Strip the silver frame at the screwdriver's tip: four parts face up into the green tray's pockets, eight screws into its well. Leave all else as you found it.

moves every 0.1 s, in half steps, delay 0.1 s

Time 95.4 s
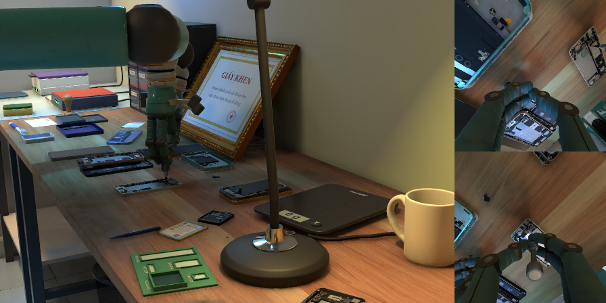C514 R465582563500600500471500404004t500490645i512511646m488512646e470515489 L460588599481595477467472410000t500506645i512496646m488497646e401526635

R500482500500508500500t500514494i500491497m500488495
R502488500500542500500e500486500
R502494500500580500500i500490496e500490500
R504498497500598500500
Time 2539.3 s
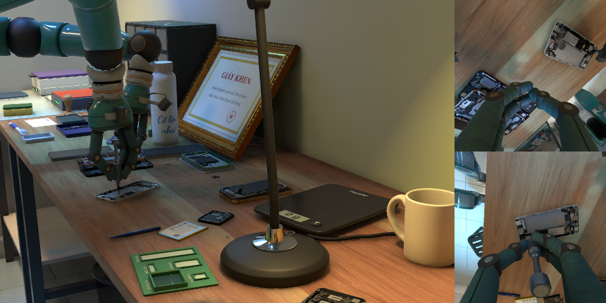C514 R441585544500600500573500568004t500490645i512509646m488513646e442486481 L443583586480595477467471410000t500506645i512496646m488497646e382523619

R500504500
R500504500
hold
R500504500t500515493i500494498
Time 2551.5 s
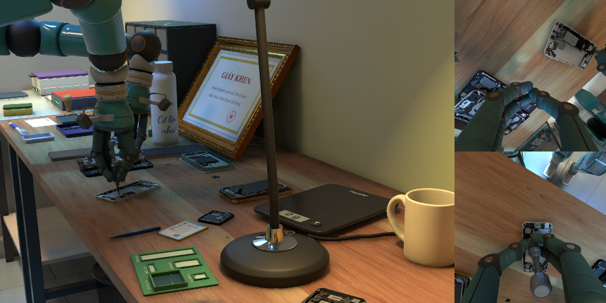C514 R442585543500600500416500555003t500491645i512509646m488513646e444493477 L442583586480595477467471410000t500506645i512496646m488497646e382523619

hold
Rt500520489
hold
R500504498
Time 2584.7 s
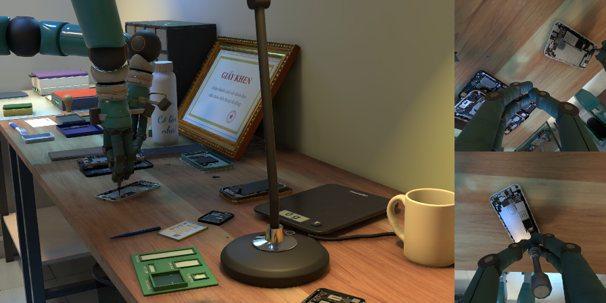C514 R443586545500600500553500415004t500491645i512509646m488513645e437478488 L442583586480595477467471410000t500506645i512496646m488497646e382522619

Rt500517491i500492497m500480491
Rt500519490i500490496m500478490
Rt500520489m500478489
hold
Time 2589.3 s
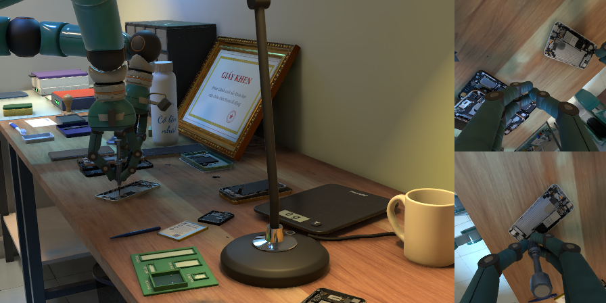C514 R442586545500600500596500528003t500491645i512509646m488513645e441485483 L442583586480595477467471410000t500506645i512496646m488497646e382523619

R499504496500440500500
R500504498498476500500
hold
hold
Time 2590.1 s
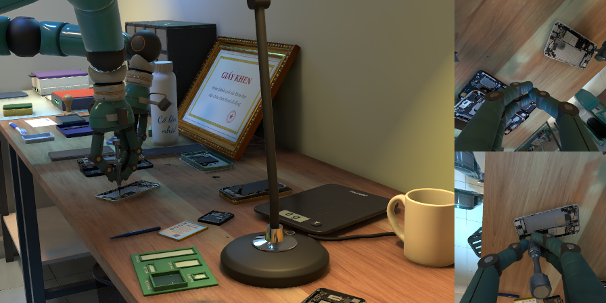C514 R442586544500600500573500568003t500491645i512509646m488513645e442487481 L442583586480595477467471410000t500506645i512496646m488497646e382523619

hold
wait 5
R502504498500470500500
R501504496500438500500
R501504496498416500500e505512493
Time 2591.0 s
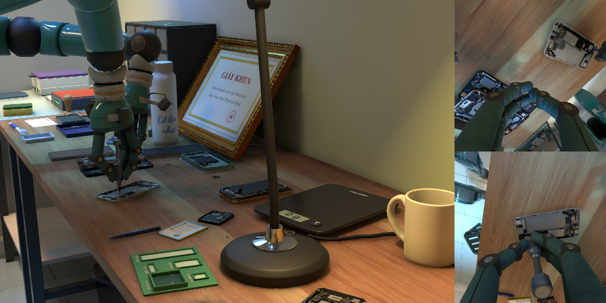C514 R442586544500600500557500582003t500491645i512509646m488513645e443488480 L442583586480595477467471410000t500506645i512496646m488497646e382523619

R503504495498402500500
R503504495498394500500e505512493
R505504495500394500500
R504504497500394500500
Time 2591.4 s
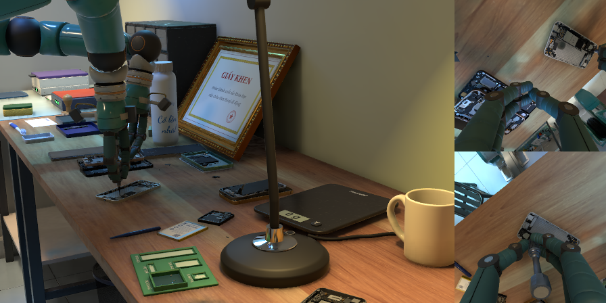C514 R442586543500600500487500599003t500491645i512509646m488513645e444491478 L443582586480595477467471410000t500506645i512496646m488497646e382522619

R504504497498394498500e503510495
R504504499498394498500
R504504499498402500500
R504504499500438500500
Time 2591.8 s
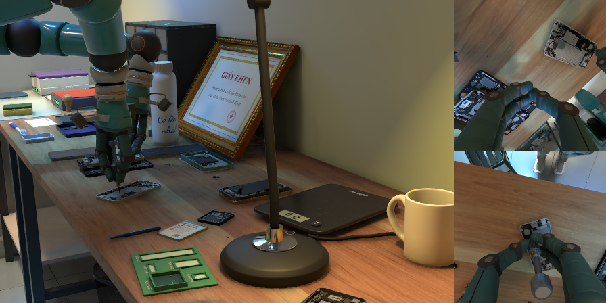C514 R443586543500600500423500564003t500491645i512509646m488513645e445493477 L442583586480595477467471410000t500506645i512496646m488497646e382522619

R502504498500476500500
hold
hold
hold
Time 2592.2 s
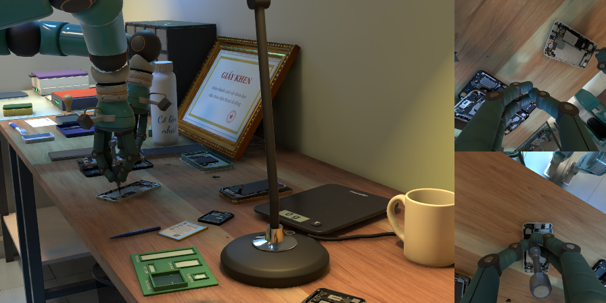C514 R443586543500600500416500555003t500491645i512509646m488513645e445494476 L442583586480595477467471410000t500506645i512496646m488497646e382522619

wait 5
Ri500489495
hold
hold
R500504500500496500500
R502504500500470500500e499498504
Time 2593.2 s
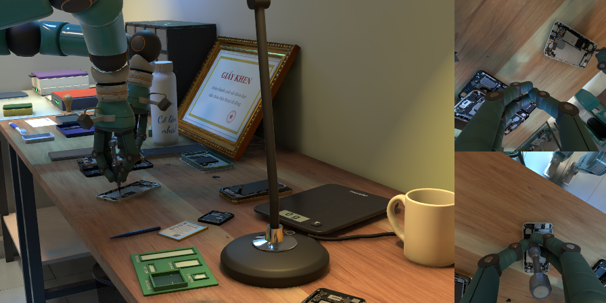C514 R443586543500600500416500554003t500491645i512508646m488513645e445494476 L442583586480595477467471410000t500506645i512496646m488497646e382522619

R502504500498440500500
R502504502498416500500
R502504502500402500500e504512499
R502504502500396500500
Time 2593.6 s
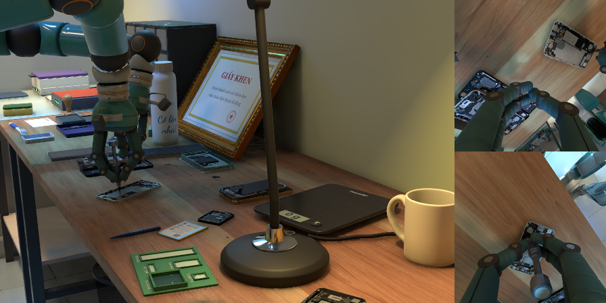C514 R444586544500600500401500511003t500491645i512508646m488513645e445495476 L442583586480595477467471410000t500506645i512496646m488497646e382523619

R500504502498394500500
R500504502498394500500e502510502
R501504504500394500500
R499504504500394500500e502510500
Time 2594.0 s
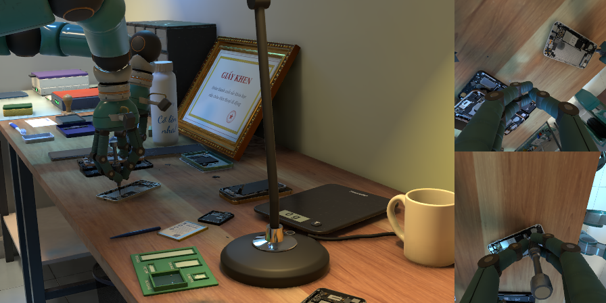C514 R444586544500600500428500431003t500491645i512508646m488513645e446497476 L442583586480595477467471410000t500506645i512496646m488497646e382523619

R498504502500402500500
R498504502500436500500
hold
hold
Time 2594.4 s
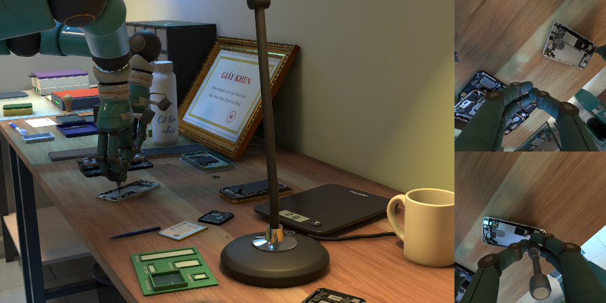C514 R444586545500600500467500406003t500491645i512508646m488513645e446499475 L442583586480595477467471410000t500506645i512496646m488497646e382522619

hold
hold
hold
hold
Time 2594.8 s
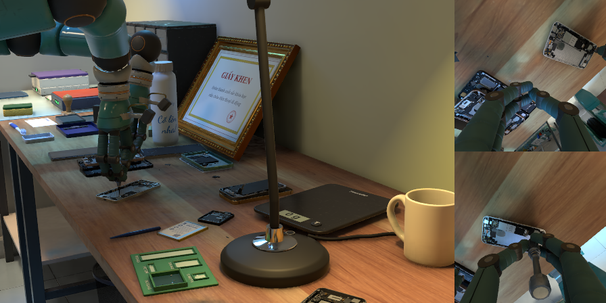C514 R444586545500600500467500406003t500491645i512508646m488513645e446499476 L442583586480595477467471410000t500506645i512496646m488497646e382522619

hold
hold
hold
hold
hold
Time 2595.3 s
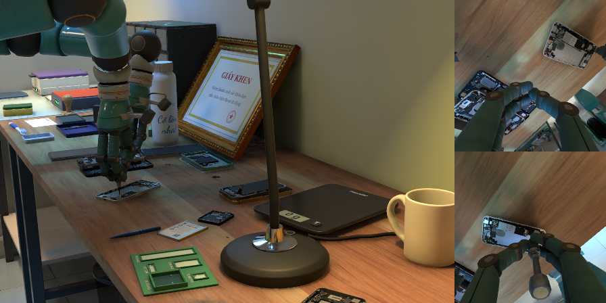C514 R444586545500600500467500406003t500491645i512508646m488513645e446499476 L442583586480595477467471410000t500506645i512496646m488497646e382522619

hold
R500500498
R500496498
R502496500
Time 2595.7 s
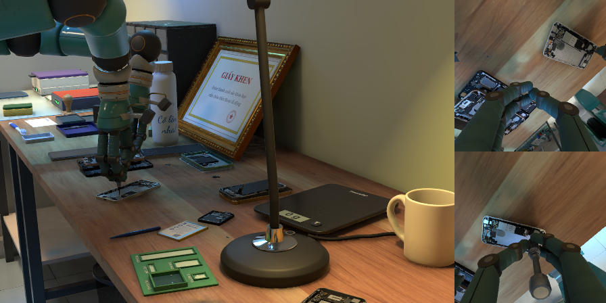C514 R444585545499600500467500406003t500491645i512508646m488513645e446499475 L443583586480595477467471410000t500506645i512496646m488497646e382522619

R503496504t500515493i500494498m500482492
R500500502t500514494i500495498m500483493
R500502500
R500504500
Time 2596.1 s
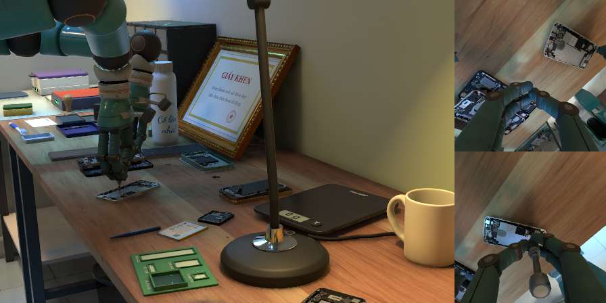C514 R444585545500600500467500406004t500490645i512509646m488513645e446499475 L443583586480595477467471410000t500506645i512496646m488497646e382522619

R500504500
R500504500
R500506500t500516492i500494497m500482492
Rt500518491i500492497m500480491e499494504
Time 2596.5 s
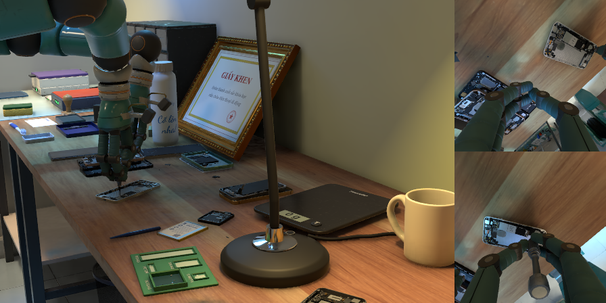C514 R444585545500600500467500406004t500490645i512509646m488513645e446499476 L442583586480595477467471410000t500506645i512496646m488497646e382522619

Rt500520490i500490496m500479490
Rt500521489m500478490
hold
hold
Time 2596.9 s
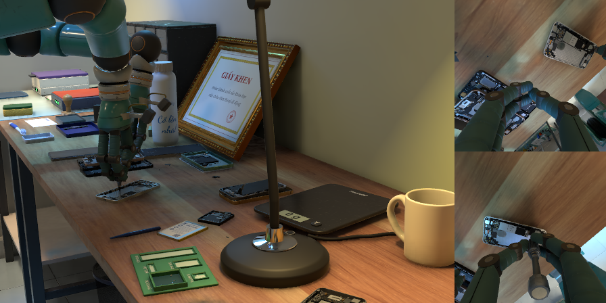C514 R444585545500600500467500406003t500491645i512509646m488513645e446498476 L442583586480595477467471410000t500506645i512496646m488497646e382522619

hold
hold
hold
hold
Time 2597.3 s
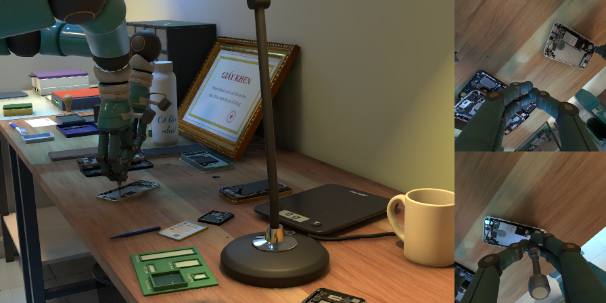C514 R444585545500600500467500406003t500491645i512509646m488513645e446498476 L442583586480595477467471410000t500506645i512496646m488497646e382522619

hold
hold
hold
hold
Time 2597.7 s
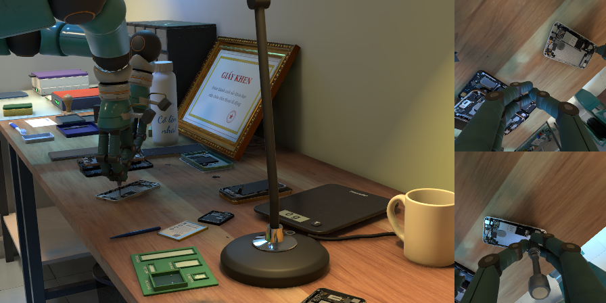C514 R444585545500600500467500406003t500491645i512509646m488513645e446498476 L442583586480595477467471410000t500506645i512496646m488497646e382522619

R500500498
R500496498
R500496500
Rt500515493i500494498m500481492
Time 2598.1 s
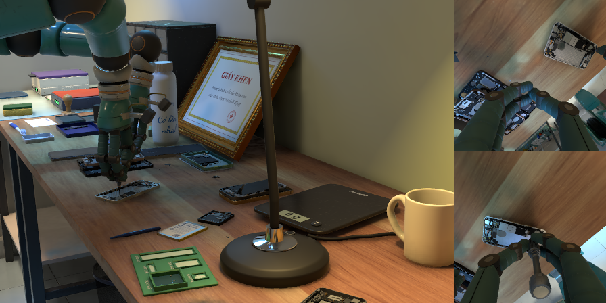C514 R444585545499600500467500406003t500491645i512509646m488513646e446498476 L443583586480595477467471410000t500506645i512496646m488497646e382523619

Rt500514493i500495498m500482492
R500502500
R500504500
R500504500
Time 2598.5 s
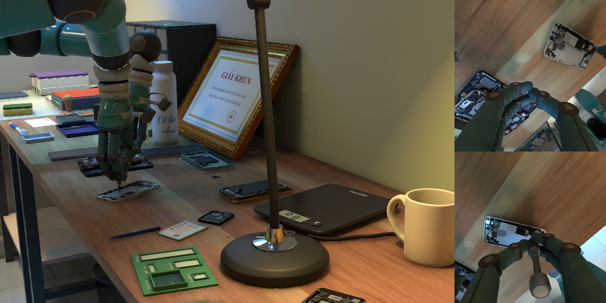C514 R444585545500600500467500406004t500490645i512509646m488513646e446498476 L443583586480595477467471410000t500506645i512496646m488497646e382522619

R500504500
R500504500
R500504500t500515492i500493497
Rt500517491i500492496m500480491
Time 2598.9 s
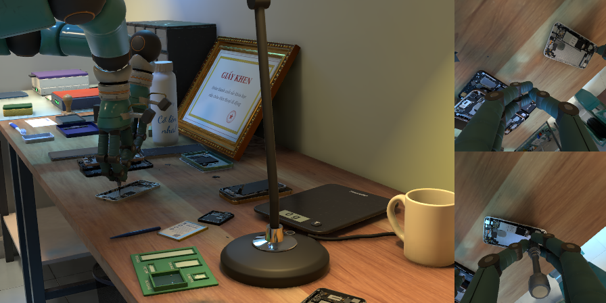C514 R444585545500600500467500406004t500490645i512509646m488513646e446498476 L442583586480595477467471410000t500506645i512496646m488497646e382522619

Rt500520490i500490496m500478490
Rt500521489i500490495m500478489
hold
Rt500520489
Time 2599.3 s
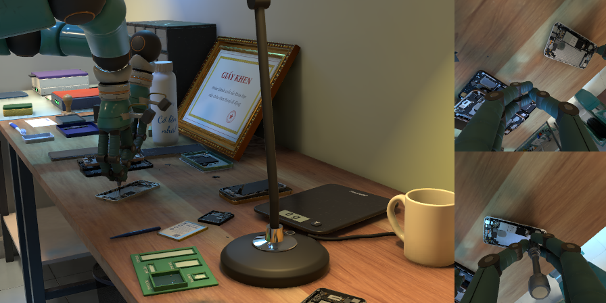C514 R444585545500600500467500406003t500491645i512509645m488513645e446498476 L442583586480595477467471410000t500506645i512496646m488497646e382522619

hold
hold
hold
hold
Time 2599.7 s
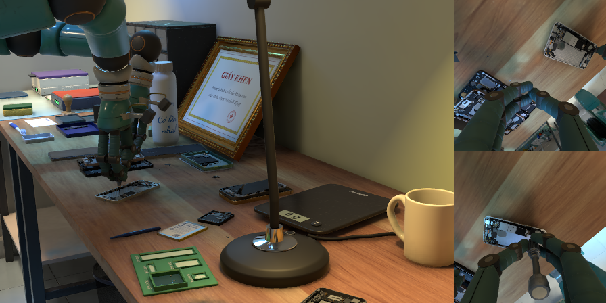C514 R444586545500600500467500406003t500491645i512509645m488513645e446498476 L442583586480595477467471410000t500506645i512496646m488497646e382522619

hold
hold
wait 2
R500500500
R500496498
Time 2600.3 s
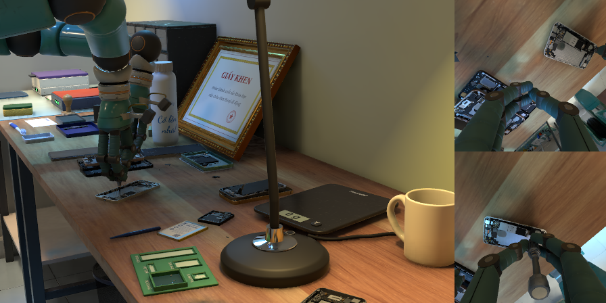C514 R444585545500600500467500406003t500491645i512509645m488513645e446498476 L442583586480595477467471410000t500506645i512496646m488497646e382522619

Rt500518491i500492497m500480491
R500496500t500514494i500496499m500483493
R500500500t500514493
R500502500i500495498
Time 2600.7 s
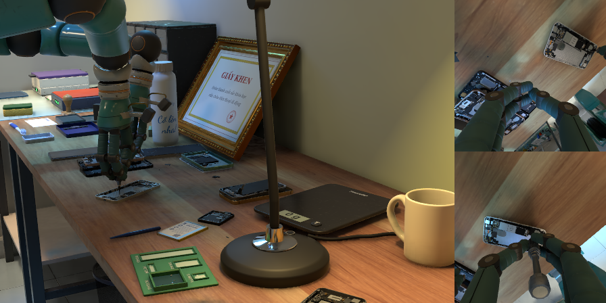C514 R444585545500600500467500406004t500490645i512509646m488513646e446498476 L443583586480595477467471410000t500506645i512496646m488497646e382522619

R500504500
R500504500
R500504500
R500506500
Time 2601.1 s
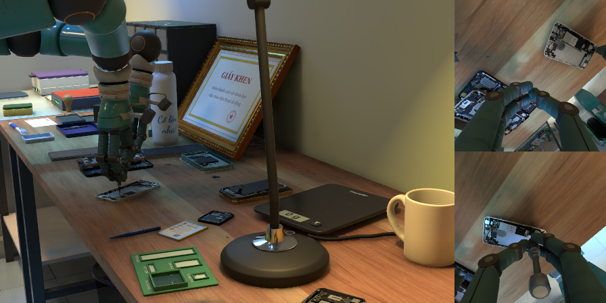C514 R444585545500600500467500406004t500490645i512509646m488513646e446498476 L443583586480595477467471410000t500506645i512496646m488497646e382522619

Rt500516492i500493497m500481491
Rt500519490i500491496m500479490
Rt500521489i500490496m500478490
hold
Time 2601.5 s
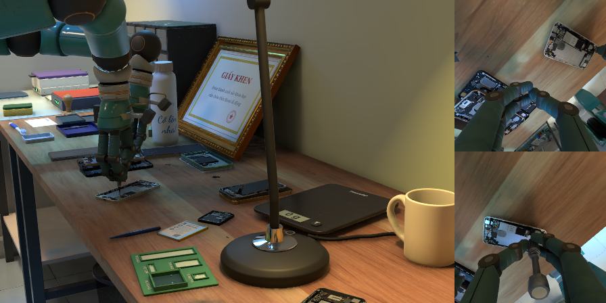C514 R444586545500600500467500406003t500491645i512509646m488513645e446498476 L442583586480595477467471410000t500506645i512496646m488497646e382522619

hold
hold
hold
hold
hold
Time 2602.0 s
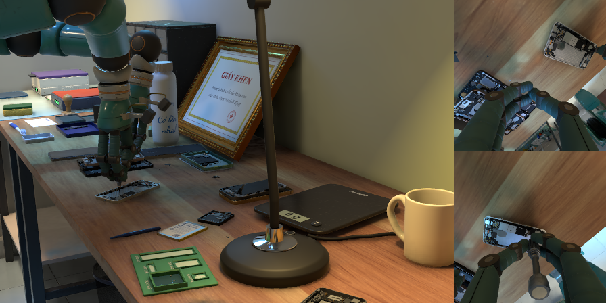C514 R444585545500600500467500406003t500491645i512509646m488513645e446498476 L442583586480595477467471410000t500506645i512496646m488497646e382522619

hold
hold
hold
hold
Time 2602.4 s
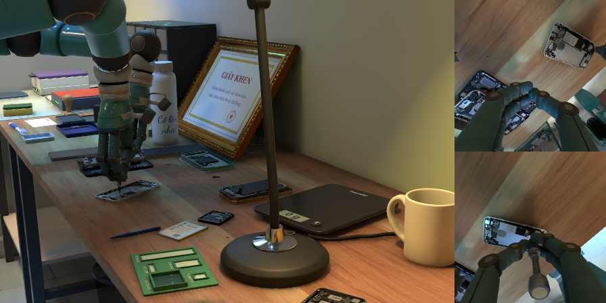C514 R444586545500600500467500406003t500491645i512509646m488513645e446498476 L442583586480595477467471410000t500506645i512496646m488497646e382522619

hold
R500502498
hold
R500500500
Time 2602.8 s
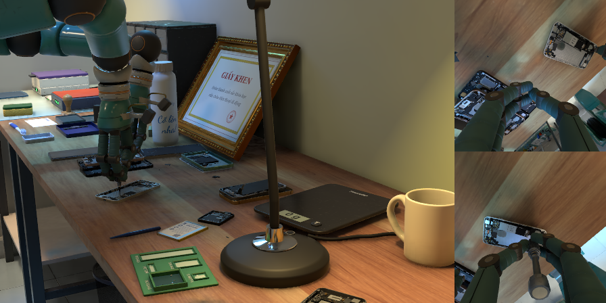C514 R444585545500600500467500406003t500491645i512509646m488513645e446498476 L442583586480595477467471410000t500506645i512496646m488497646e382522619

R500498500
R500496500t500518491i500492497m500479491
R500492500t500514493i500495498m500482492
R500490500
